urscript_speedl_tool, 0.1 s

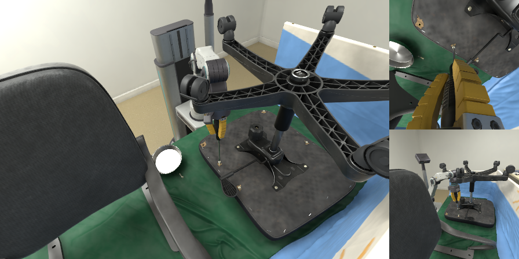R 43 544 472, 2 99 -13, 99 -4 -16, 16. Camera 1549, -6 74 67, 100 9 0

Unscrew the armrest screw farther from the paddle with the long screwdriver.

speedl(in_tool([-0.002, -0.004, -0.007, 0.02, 0.03, 1.91]), a=5)
rq_move(244)
